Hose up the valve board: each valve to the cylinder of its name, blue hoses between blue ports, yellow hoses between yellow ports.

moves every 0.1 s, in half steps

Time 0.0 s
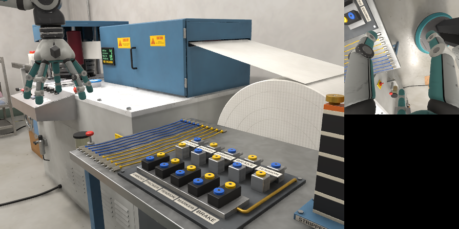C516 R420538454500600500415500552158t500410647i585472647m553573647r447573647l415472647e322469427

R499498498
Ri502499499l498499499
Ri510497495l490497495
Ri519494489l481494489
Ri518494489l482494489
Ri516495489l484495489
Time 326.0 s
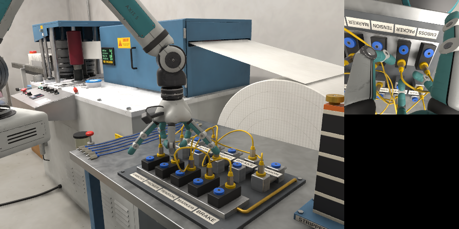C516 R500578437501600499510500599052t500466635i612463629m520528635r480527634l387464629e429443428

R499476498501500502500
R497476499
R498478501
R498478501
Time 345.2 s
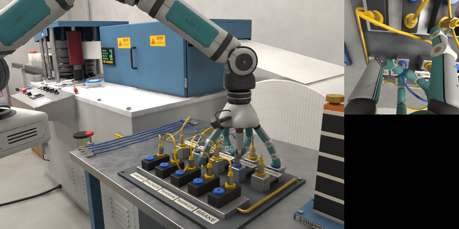C516 R542580427501600500517500599008t500490630i594469643m509511632r492510631l407470643e454465424

Rt500498500m501501500r499501500
Rt500497500m501502500r498502500
Rt500494501i503500499m503505501r497505501l497499499
Rt500489502i510497494m505508501r495508501l491497495
Rt500487502i513496491m506510501r494510501l488496493
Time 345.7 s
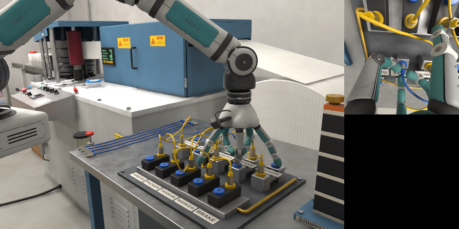C516 R542580427501600500517500599020t500484631i598468641m512515632r489514632l403469641e454465424

Rt500486502m507510501r493511501l488496491
Rt500487503i508497494m507510504r493510503l490496492
Rt500491503i508498493m505507503l495498496
Ri507498493l497499497
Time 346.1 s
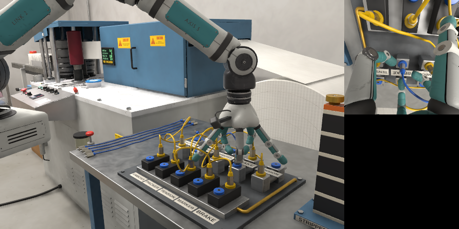C516 R542580427501600500517500599048t500468634i609464632m519526635r481526634l392465634e454465424

Rm501501500l496499496
Ri503499497l496499496
R498496501i502499498
R498494501
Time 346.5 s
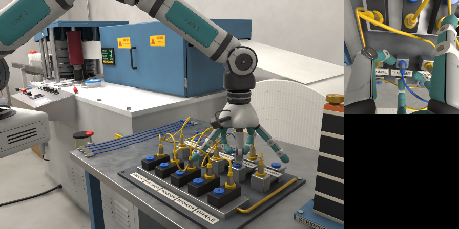C516 R542580427501600500517500599051t500466635i609464632m520527635r480527635l388464630e454465424

R497492499
R497490499i504499496
R497488499
R498484501
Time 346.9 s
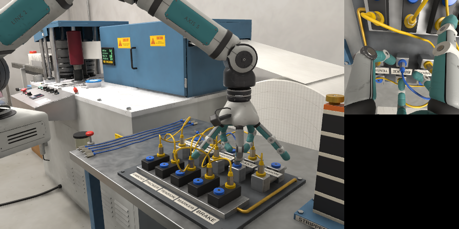C516 R542579427501600500517500599051t500466635i609464632m520527635r480527635l387463629e453464424

R496480502501500502500
R496478502
R497478499
R497476499
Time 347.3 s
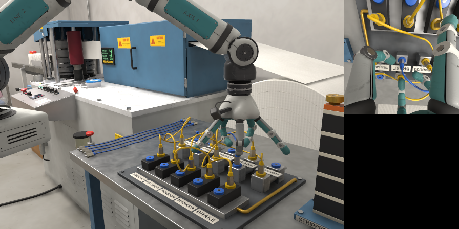C516 R542574427500600500517500599051t500466635i609464632m520527635r480527635l387463629e452463424

R497474499
R497470499
R497464499
R498454501
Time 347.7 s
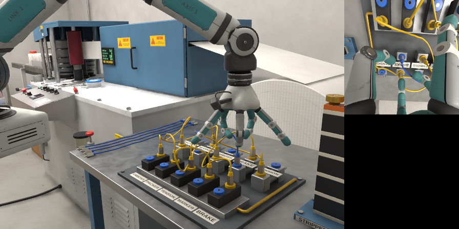C516 R542568427500600500517500599051t500466635i609464632m520527635r480527635l387463629e450460424

R498446501i503499497
R497438499t500504498m498497498r502497498
R497434499t500505498m497496498
R497436499r503497498
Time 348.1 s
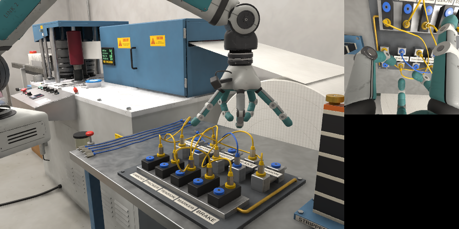C516 R542555427500600500517500599047t500469634i609464632m519525634r481525634l387463629e446456424

R497444499t500500499m499500500r500500499
R498462501t500506495i501500499m496495495r504494495l504501503
Rt500499500i503499497m499499500r501499500l499500500
Rt500500501m498497498r502497499l500500501
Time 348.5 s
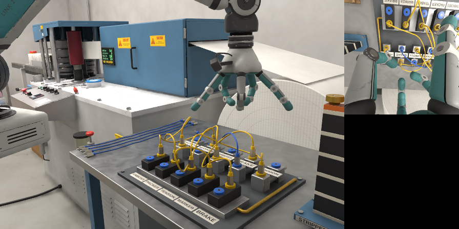C516 R542547427500600500517500599037t500473630i609465633m516522631r484522631l389464631e444454424

R497498499t500507497i501499499m495493497r505494497l502501502
Rt500500501i503499498m501501501r499501501l500500499
Ri504499496
R496498506500504500500l498499498
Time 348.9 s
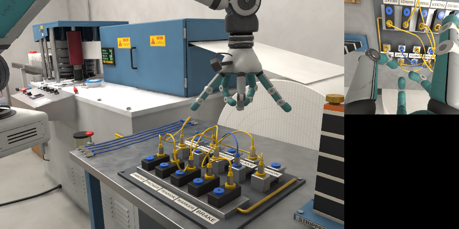C516 R542547427500600500517500599036t500473632i610464632m515521632r485521631l392465633e444454424

R490500534500514500500
R486502566500526500500
R483502594499542498500
R481504610499556498500l496499496
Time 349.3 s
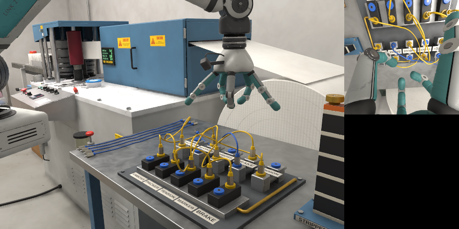C516 R540548441500600500537500593041t500471633i613464629m517523633r483523633l392465634e443454429

R478504613500568500500
R479504611500574500500
R481502605502574499500l494498494
R481502599502574499500
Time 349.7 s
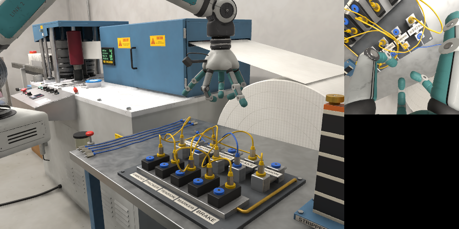C516 R536549466500600499580500561041t500471633i613464629m517523633r483523633l392465634e442455439

R483502594502576499500
R483502594502576499500l496499496
R484502591501574502500
R483504589502574504500l496499496
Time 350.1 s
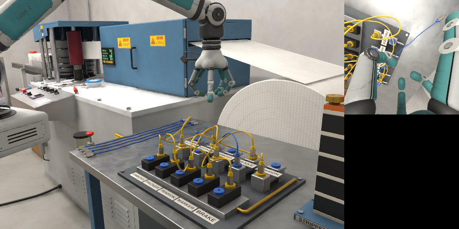C516 R532550487499600499600501507041t500471633i613464629m517523633r483523633l390465632e443458448

R485504589502574506500
R486502590503574507500
R484504591506574510500
R483508594509574511500
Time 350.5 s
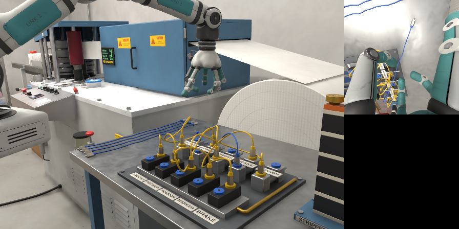C516 R529551508494600503587507452041t500471633i613464629m517523633r483523633l390464631e446466457

R484514596511574511500
R482524598513572510500
R482546592515570509500
R486570575514564507500
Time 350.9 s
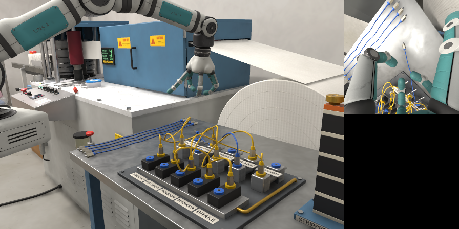C516 R525558530491598516548518414041t500471633i613464629m517523633r483523633l389464631e448475464

R491592541513552505500
R497602508512540502500
R500594494506522500500
R500576494
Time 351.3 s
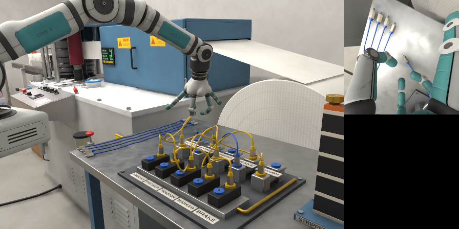C516 R524579535494597525520525405041t500471633i613464629m517523633r483523633l389464631e450480466

R499558498
R499538498
R498518496
hold
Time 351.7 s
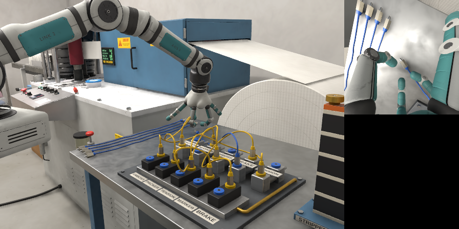C516 R524589535494597525520526405041t500471633i613464629m517523633r483523633l389464631e451484467

hold
hold
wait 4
R502520499500498500500
R502540499
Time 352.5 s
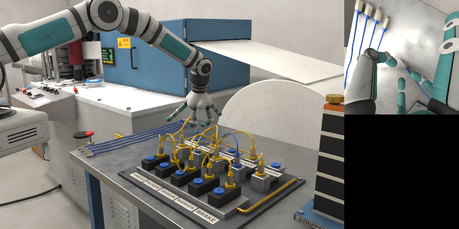C516 R524590535495597525521526406041t500471633i613464629m517523633r483523633l389464631e452485468

R499540498
R499524498
R499510498502500499500
R497506499t500502500m499498500r501499500l498499498
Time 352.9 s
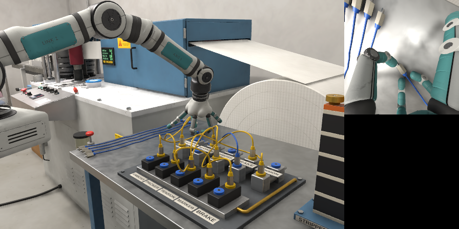C516 R525597535494597525521526406041t500471633i613464629m517523633r483523633l389464631e453489468

R497504499t500506500m497496500r503496500
hold
R499500498t500505500m497496500r503496500
Rt500504500m497496500r503496500
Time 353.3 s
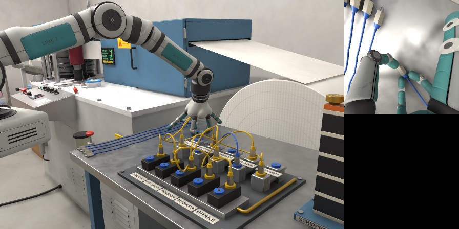C516 R525598535494597525521526406031t500477633i613464629m514519633r486519633l390464631e453490468

Rt500504500m497496500r503496500
Rt500504500m497496500r503496500
R497490499t500505500m497496500r503496500
R497480499t500500499m498498500r500499500
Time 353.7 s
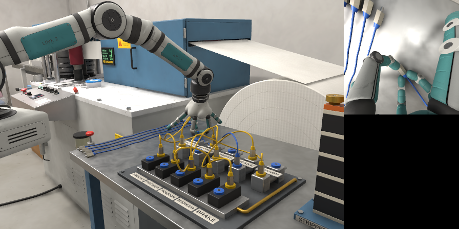C516 R525597535494597525521526406022t500481633i613464629m511515633r488516633l389464631e453489468

R497466499t500501498i499500501m499499498r501499498
R499456498t500503497i496501504m498498497r503497497l501500500
R500456500t500505497i494502505m497497496r504496496l504501504
R497464499i494502505l507502505
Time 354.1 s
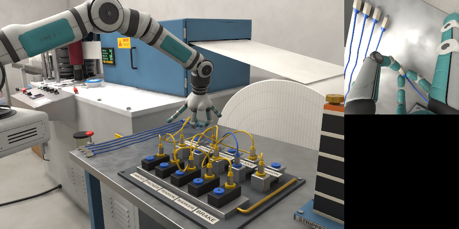C516 R525589535494597526521526406021t500482632i610464631m511515632r488515632l392465634e452485467

R497478499i494502505m496496497l506502505
R499492498i494502505l506502504
Ri494502505l506502504
Ri494502504
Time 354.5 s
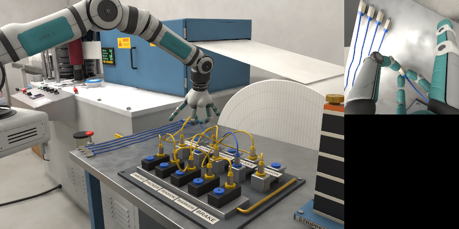C516 R525587535494597525521526406020t500482632i603467637m511514632r488515632l400467639e451483467

Ri494502504m496497497l506502503
Ri494502504l506502503
Ri493502504l506502503
Rl506502503
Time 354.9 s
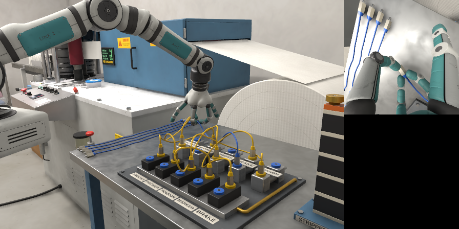C516 R525587535494597525521526406020t500482632i596469642m511514632r488514632l406469643e451483467

hold
Ri497501501
Ri497501501m496498498
hold
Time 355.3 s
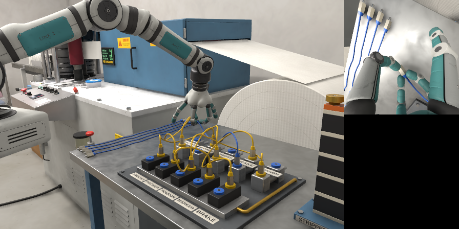C516 R525587535494597525521526406020t500482632i591470644m511514632r488514632l410471645e451483467

Rt500505497i498501501r505497498
hold
R498482490497494499500
R497460477495486498500t500505496m495497496r505496496
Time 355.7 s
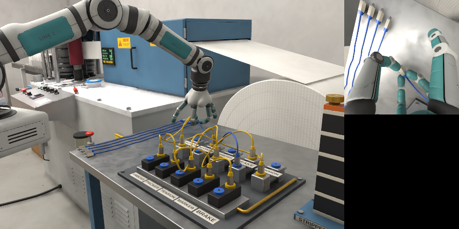C516 R525586534494597524523525406020t500483632i589471645m512514633r488515633l410471645e451483467

R498432464490476496500
R499412451482464494500
R497400441479452491500
R496398432478444488500
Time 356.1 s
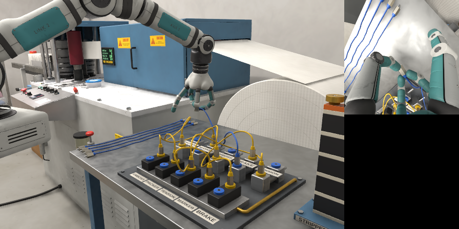C516 R525568524494599512548513413020t500483632i589471645m512514633r488515633l410471645e447473463

R496402424482436488500
R496410413487430490500
R497422404491428493500
R496434398497426497500
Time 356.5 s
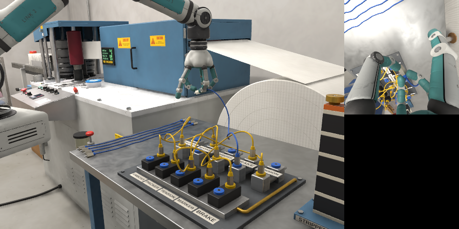C516 R524549505500600500585500448020t500483632i589471645m512514633r488515633l410471645e440458454

R497450395498424501500
R498462392498424501500
R498472390498424501500
R496482391500426500500
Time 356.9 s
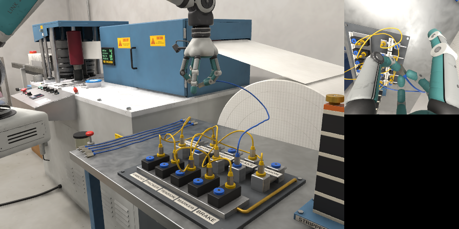C516 R524540481500600500600500504020t500483632i589471645m512514633r488515633l410471645e434449443

R496490391500426500500m494497497r506497496
R496496391498424501500
R498498390498424501500
R497498389500424500500
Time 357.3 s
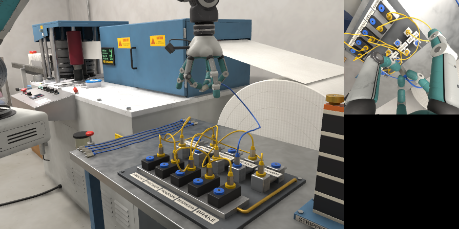C516 R524539457500600500581500558020t500483632i589471645m511515633r488515633l410471645e430444433

R496498387500424500500
R495498385497424499500
R496500387503428497500
R495502389508434494500
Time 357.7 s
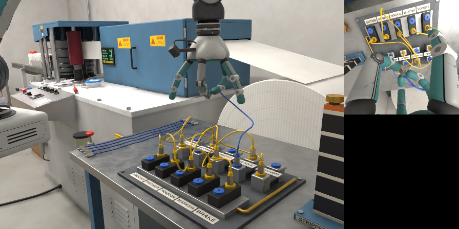C516 R523539431500600502537498593020t500483632i589471645m511515633r488515633l410471645e428442424

R496508396517440493500
R497516404527448491500
R496524408536454492500
R496540413543456495500
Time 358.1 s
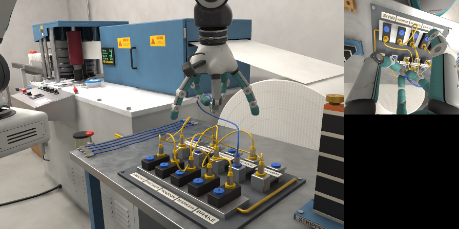C516 R523543410502597523497478597020t500483632i589471645m511515633r489515633l410471645e429443413

R498560416547458498500
R500572437541464500500
R501574465531472502500
R500560489520482500500t500504497m493497496r506496496
